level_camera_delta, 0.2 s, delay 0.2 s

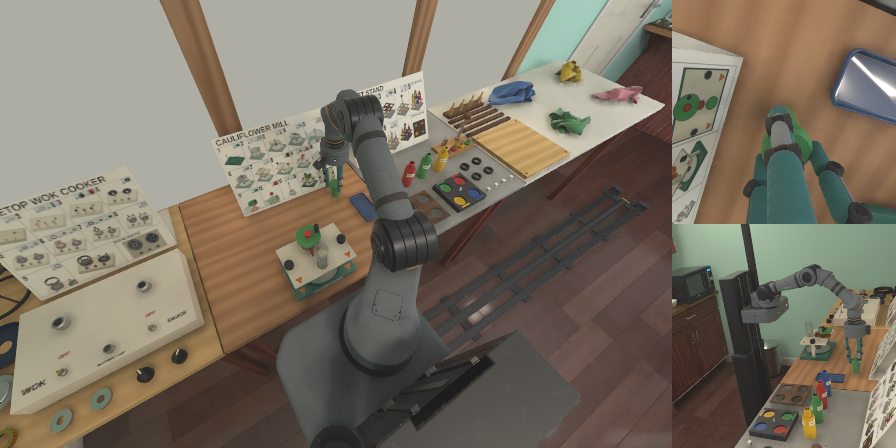R -4 767 722, 0 100 0, 100 0 2, 43. Base. Head -31 55. Camera 837, 0 82 57, 100 0 0

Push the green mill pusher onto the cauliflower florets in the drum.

R495434454500500500488 B500500500 E500500
